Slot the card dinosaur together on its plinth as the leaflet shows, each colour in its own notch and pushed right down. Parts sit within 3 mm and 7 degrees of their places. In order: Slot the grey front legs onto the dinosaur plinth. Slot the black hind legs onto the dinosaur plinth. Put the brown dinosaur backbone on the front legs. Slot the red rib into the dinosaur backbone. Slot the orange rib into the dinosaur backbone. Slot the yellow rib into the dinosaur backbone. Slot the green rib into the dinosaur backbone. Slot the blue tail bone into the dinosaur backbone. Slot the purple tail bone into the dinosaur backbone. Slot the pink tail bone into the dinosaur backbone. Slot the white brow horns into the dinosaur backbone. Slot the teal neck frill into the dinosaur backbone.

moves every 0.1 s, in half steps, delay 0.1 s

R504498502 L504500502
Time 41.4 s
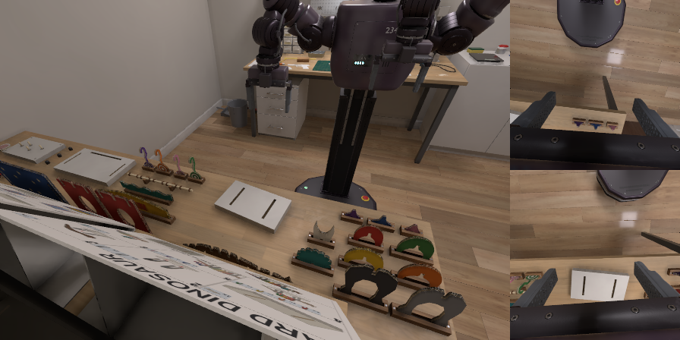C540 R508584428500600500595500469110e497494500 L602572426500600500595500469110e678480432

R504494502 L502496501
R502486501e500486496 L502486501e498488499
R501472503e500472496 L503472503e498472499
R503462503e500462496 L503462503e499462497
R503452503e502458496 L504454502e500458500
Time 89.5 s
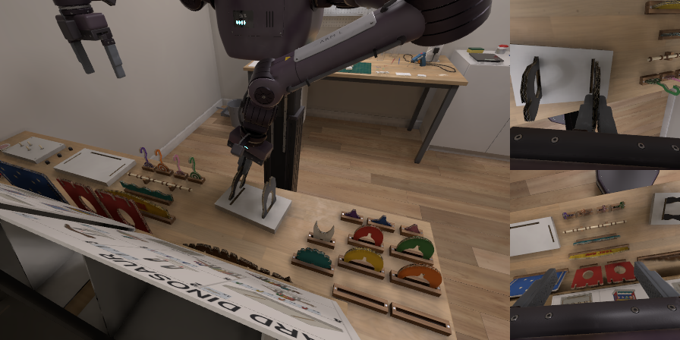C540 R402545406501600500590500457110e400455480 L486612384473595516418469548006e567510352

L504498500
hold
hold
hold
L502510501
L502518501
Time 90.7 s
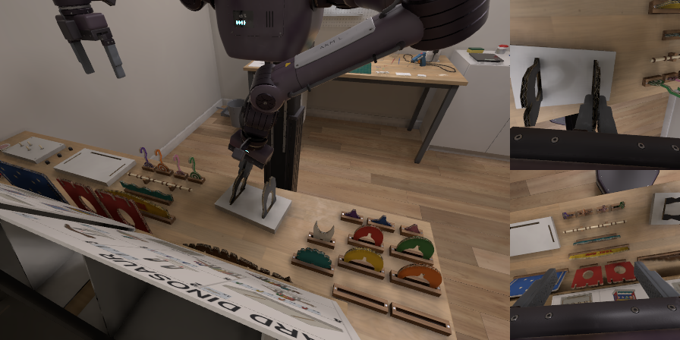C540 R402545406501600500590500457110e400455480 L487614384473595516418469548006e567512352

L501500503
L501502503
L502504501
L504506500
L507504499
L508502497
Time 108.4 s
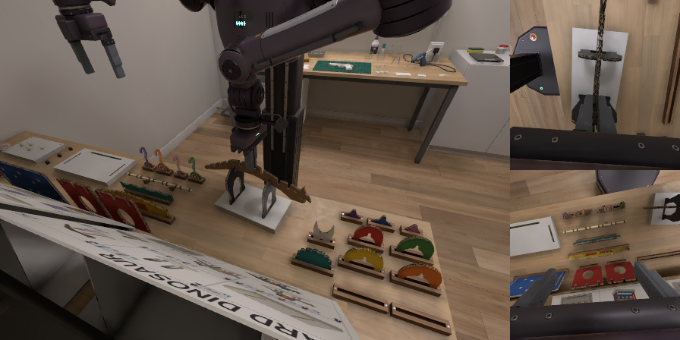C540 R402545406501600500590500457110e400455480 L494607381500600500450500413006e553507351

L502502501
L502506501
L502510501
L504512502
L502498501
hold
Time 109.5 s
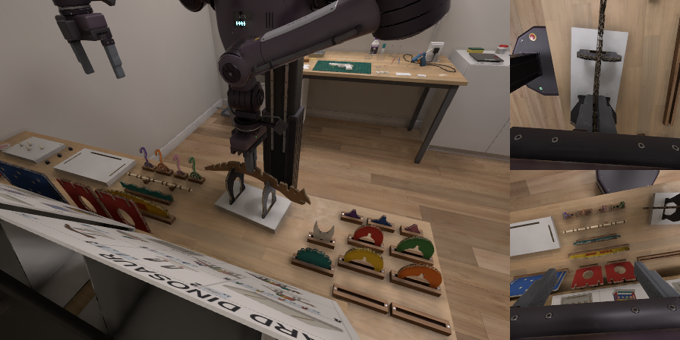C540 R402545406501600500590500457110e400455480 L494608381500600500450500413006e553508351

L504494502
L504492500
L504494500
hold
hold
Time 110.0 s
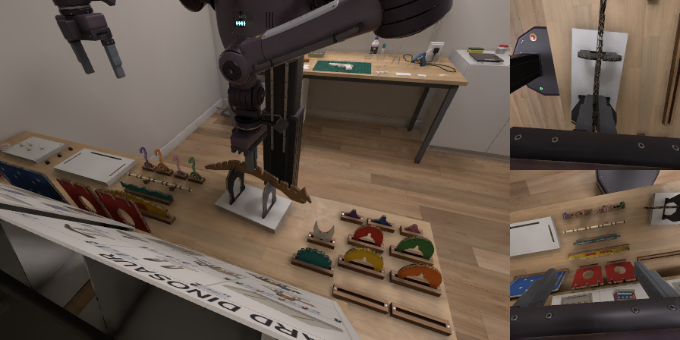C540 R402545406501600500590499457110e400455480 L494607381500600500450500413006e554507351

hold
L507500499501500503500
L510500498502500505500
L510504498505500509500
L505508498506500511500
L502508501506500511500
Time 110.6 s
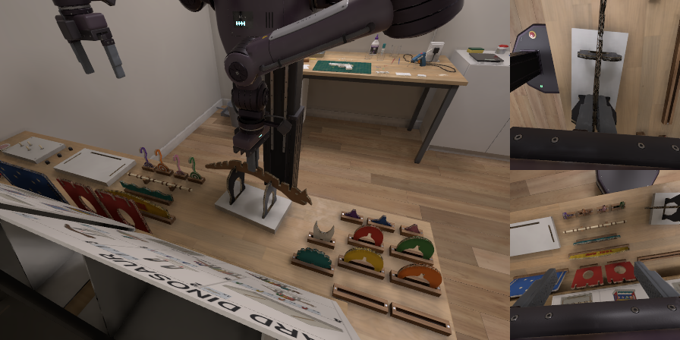C540 R402545406501600500590499457110e400455480 L495607380497600502450500413006e558508351

L501500503499500497500
hold
hold
hold
L504498502
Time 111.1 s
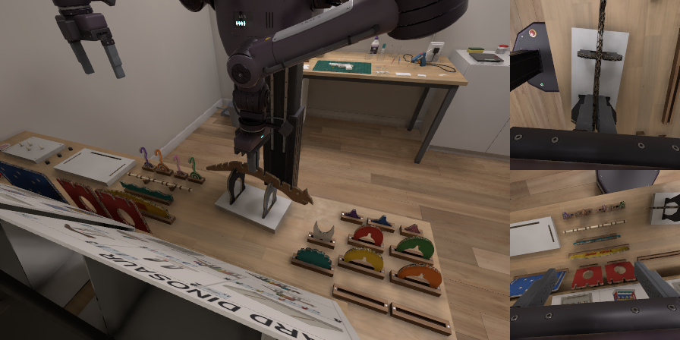C540 R402545406501600500590499457110e400455480 L495608380497600503450501413006e559508351

hold
L502496501498500499500
L499492502497500497500
L497490501496500494500
L495494502
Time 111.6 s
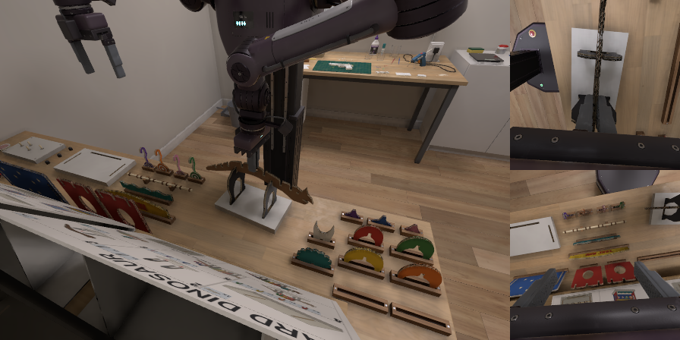C540 R402545406500600500590500457110e400455480 L495607380497600502450500413006e558508351

L492498503497500497500
hold
hold
L504500502
hold
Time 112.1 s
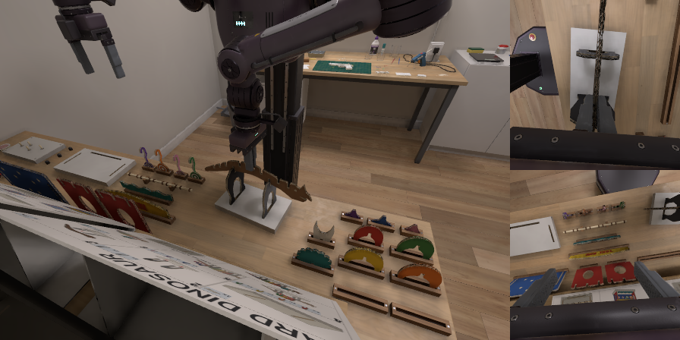C540 R402545406501600500590499457110e400455480 L493606381500600500450500413006e554507351

hold
hold
L502502501
L502506501
L502508501
L502510501
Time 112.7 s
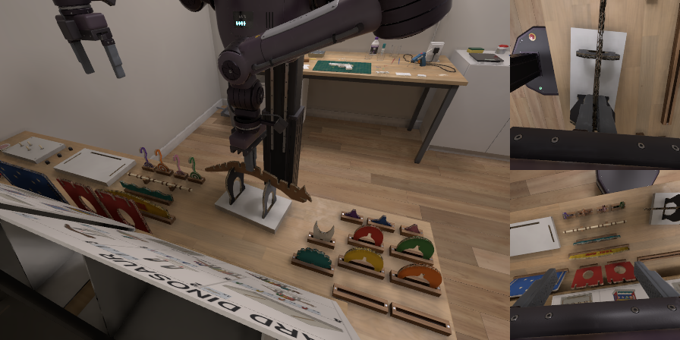C540 R402545406501600500590500457110e400455480 L493607381500600500450500413006e553508351

L504510502
L504510500
L503510499
L502498501
hold
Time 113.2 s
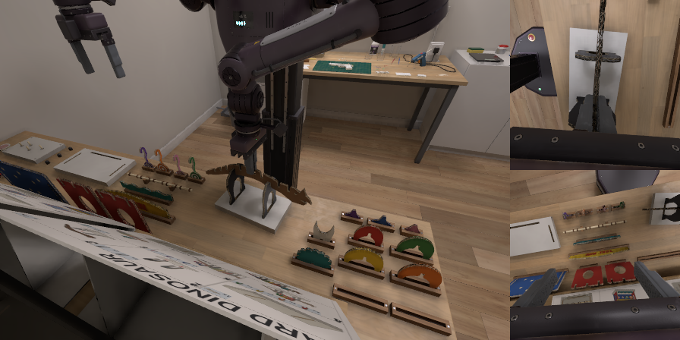C540 R402545406501600500590500457110e400455480 L494610380501600499450500413006e553509351

hold
L504500502
hold
hold
L501490503501500503500
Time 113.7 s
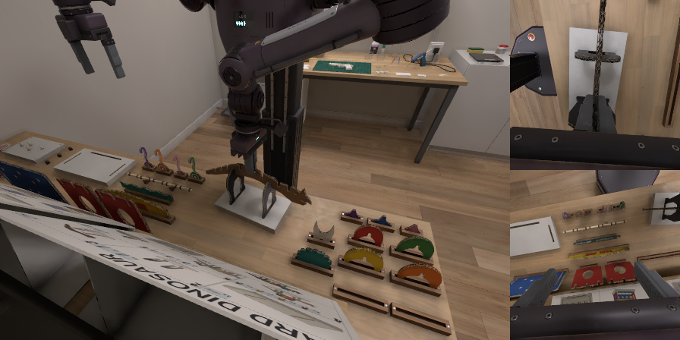C540 R402545406501600500590500457110e400455480 L494609380500600500450500413006e553509351

L502482501
L504484500
L504494500
hold
hold
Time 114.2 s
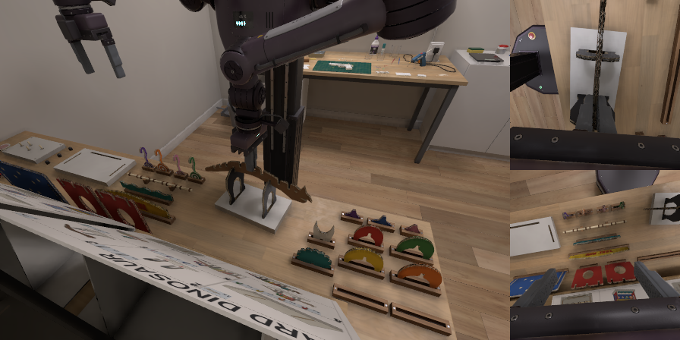C540 R402545406501600500590500457110e400455480 L494607380499600500450500413006e555508351

hold
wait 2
L504500502
L502504501499500497500
L502508501
L502510501
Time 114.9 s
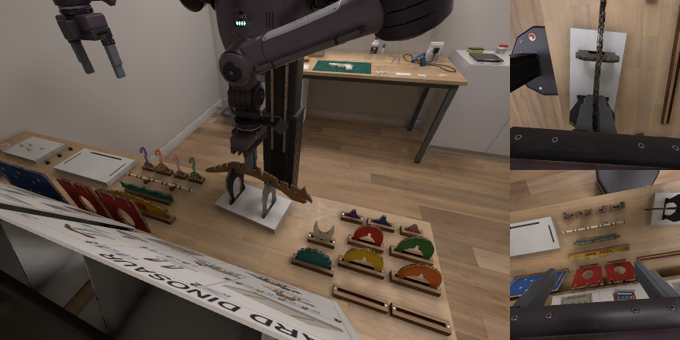C540 R402545406501600500590500457110e400455480 L493607380500600500450500413006e554508351

L504498500
hold
hold
hold
hold
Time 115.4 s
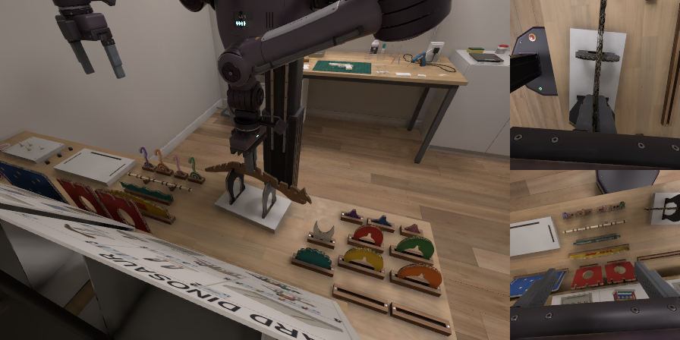C540 R402545406501600500590500457110e400455480 L494608380500600500450500413006e554508351

hold
hold
L502496501
L501494503
hold
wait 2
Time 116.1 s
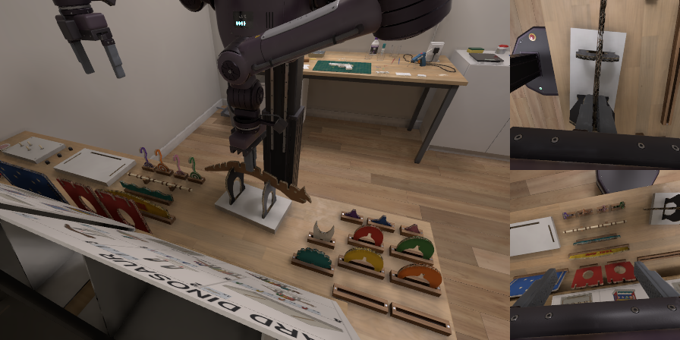C540 R402545406501600500590500457110e400455480 L493607380500600500450500413006e554508351

hold
L502502501
L502506501
L504510502
L502510501
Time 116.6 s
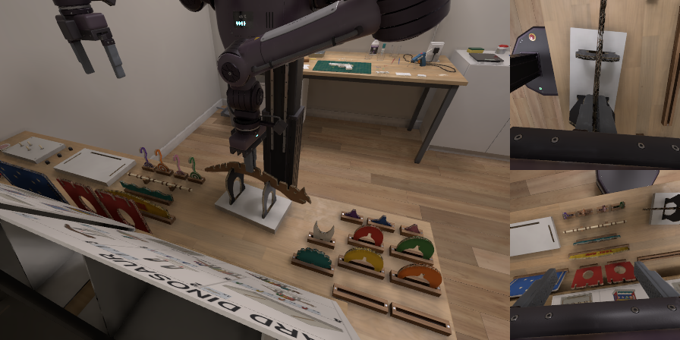C540 R402545406501600500590500457110e400455480 L493608380500600500450500413006e553508351

L502510501
L502510501
L502510501
L503510503
L503510503
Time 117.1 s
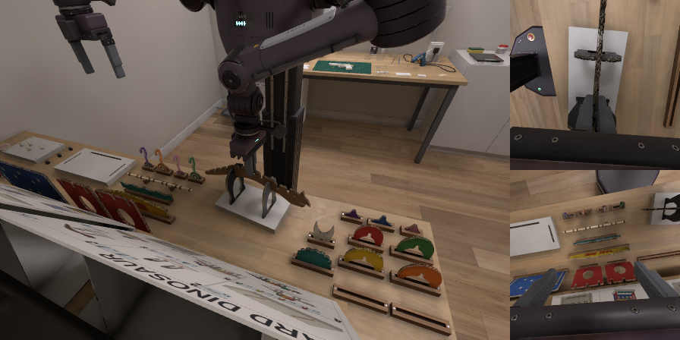C540 R402545406501600500590500457110e400455480 L493611380500600500450500413006e553510351

L502510501
L502508501
L502504501
L504498500
hold
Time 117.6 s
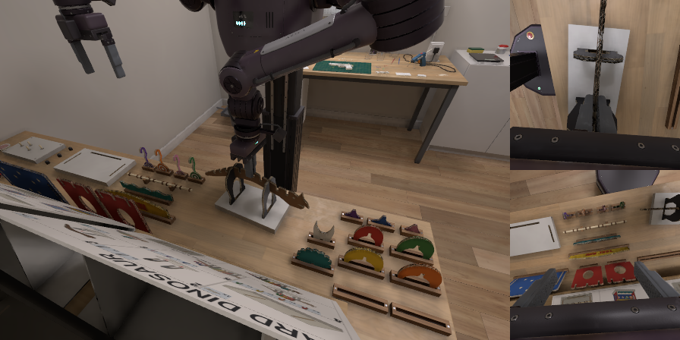C540 R402545406501600500590500457110e400455480 L493613381499600500450500413006e553512352

hold
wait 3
L504500502500500500510
L504500502500500500506
hold
hold
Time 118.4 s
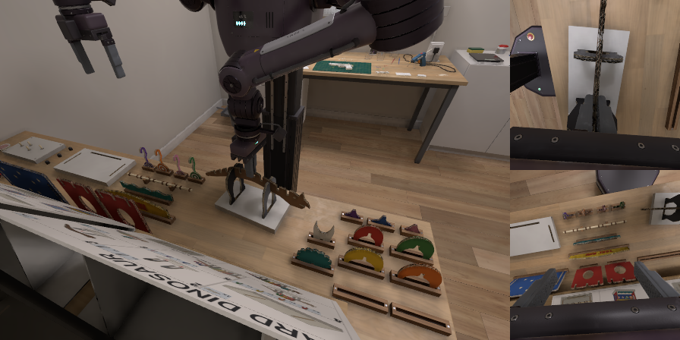C540 R402545406501600500590500457110e400455480 L493613381500600500450500413008e553512352

hold
L502498501
L502486501499500502508
L502460501
L502432501
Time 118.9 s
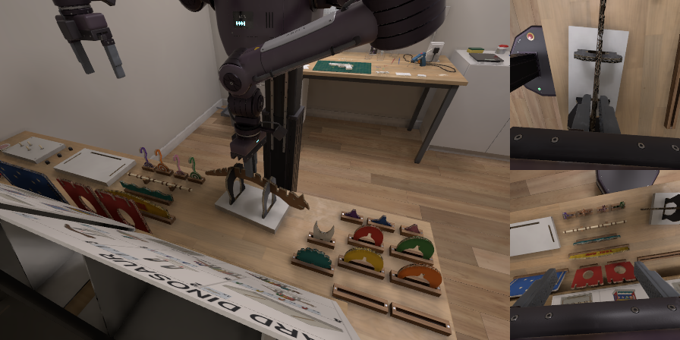C540 R402545406501600500590499457110e400455480 L493611381500600500450500413012e553511352

Re501498492 L502410501e505430498
L523420492501498498514e526426500
L560464475e571462502
L588502461502496501500e601494508
L597518454502496501500
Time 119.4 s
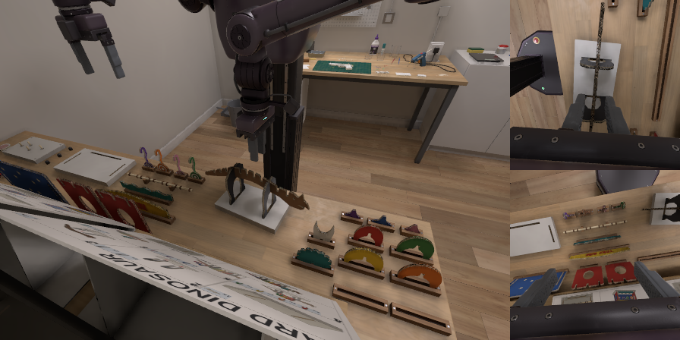C540 R401545406501600500590499457110e400456480 L501595377500600500451500413028e562498351

L599526455500496500500
L596528458498494499500
L593528459498494499500
L591528458501496498500
L591530458501494498500e576510545
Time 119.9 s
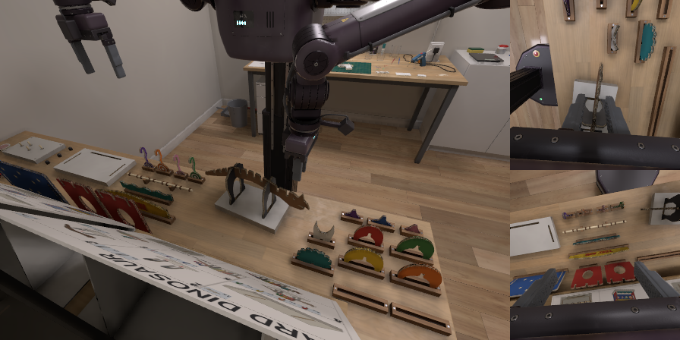C540 R402545406501600500590500457110e400455480 L528602364500600500456500410028e592501359

L591532458500494500500e569508548
L591532458498496499500e567518552
L592532456498496499500
L589532459500494500500
L583532463500494500500
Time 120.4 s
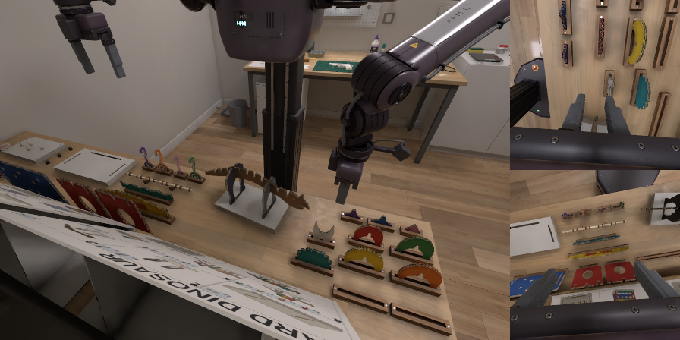C540 R402545406500600500590500457110e400455480 L553611352500600501460500408028e612505374

L572530468498496499500
L564526473498496499500
L554524475
L543522479
L534520486500498500500
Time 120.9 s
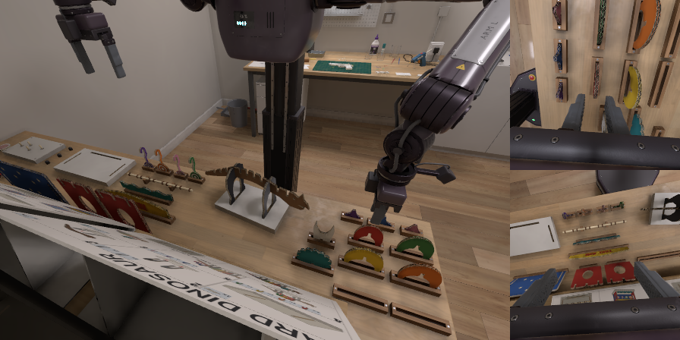C540 R402545406500600500590500457110e400455480 L571619343500600500463500407028e618507381

L523518492
L510512498
L502504501498500499500
hold
hold
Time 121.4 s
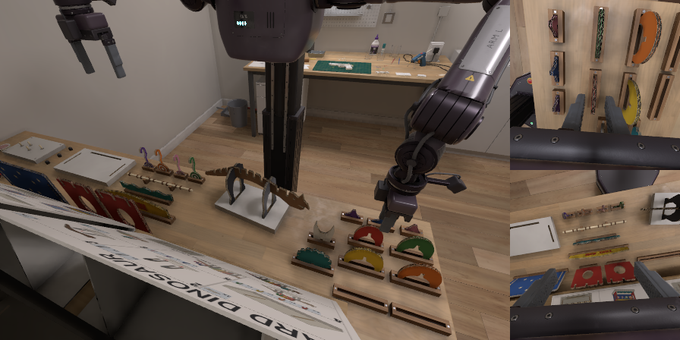C540 R402545406500600500590500457110e400455480 L575623341500600500464500407028e618508381

hold
hold
L497496503
hold
hold
hold
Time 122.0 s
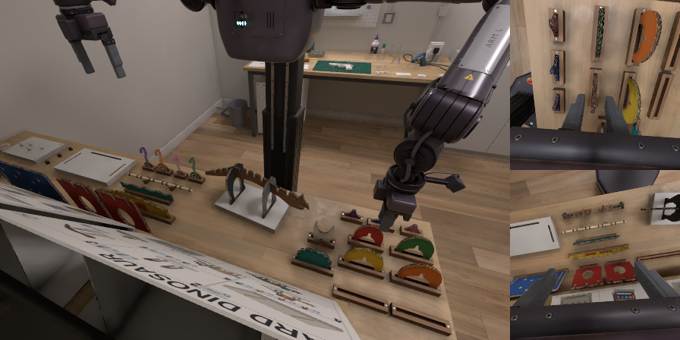C540 R402545406500600500590500457110e400455480 L575623341500600500464500407028e618508382

L498514504
L498530504
L498540504
L499540502e482520481
L499528502e488520488
